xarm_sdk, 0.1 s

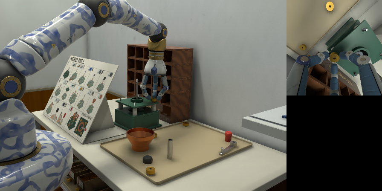R 641 159 949, -3 2 -100, -31 95 2, 29, tips 0 -23 147, 19 11 146, -20 11 147. Base. Camera -52 -717 1219, 57 79 -23, 81 -59 1
arm.set_servo_cartesian([640.8, 159.4, 949.3, 178.6, -1.3, -161.6])
arm.set_gripper_position(175)
arm.move_thumb(0.0, -22.7, 146.7)
arm.move_index(19.3, 11.4, 146.1)
arm.move_middle(-19.6, 11.4, 146.9)
base.move(0.0, 0.0, 0.0)

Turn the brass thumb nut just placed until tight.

arm.set_servo_cartesian([641.1, 159.2, 947.2, 178.9, -0.5, -132.7])
arm.set_gripper_position(176)
arm.move_thumb(0.0, -22.5, 146.7)
arm.move_index(19.3, 11.6, 146.2)
arm.move_middle(-19.5, 10.8, 146.4)
base.move(0.0, 0.1, 0.0)
